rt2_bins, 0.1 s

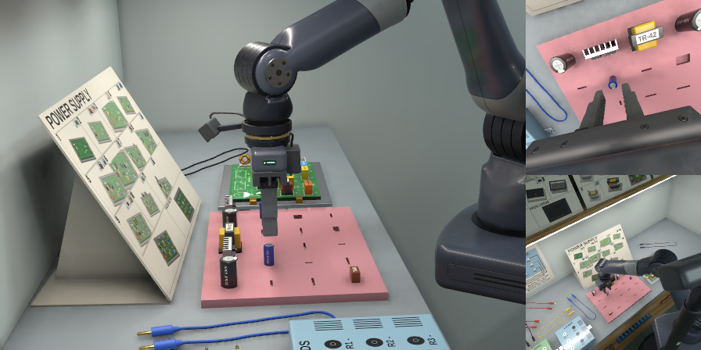R 319 434 77, 0 0 -100, 55 -83 0, 29. Camera -205 1293 453, 50 -81 -29, -85 -52 -3

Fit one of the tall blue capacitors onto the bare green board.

0 128 128 128 128 128 128 189
